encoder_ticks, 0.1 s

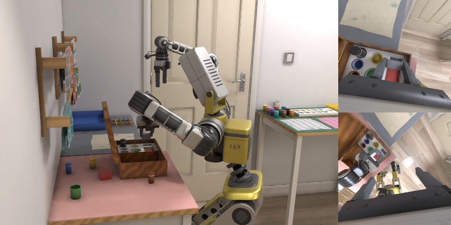R joints 163 28 -128 79 -32 109 -141, 356 -189 377, 0 0 -100, 0 -100 0, 110. L joints 124 15 -110 108 -78 42 30, 404 -92 122, 26 -48 -84, -88 -47 -1, 43. Torso joints 248. Base. Camera -196 1631 716, 26 -93 -25, -96 -27 2
3902,2364,586,2948,1679,3287,439,110,3456,2215,793,3275,1165,2523,2388,43,248,0,0,2048

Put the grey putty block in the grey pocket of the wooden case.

3902,2365,586,2949,1679,3286,440,110,3443,2180,781,3259,1139,2503,2416,38,248,0,0,2048
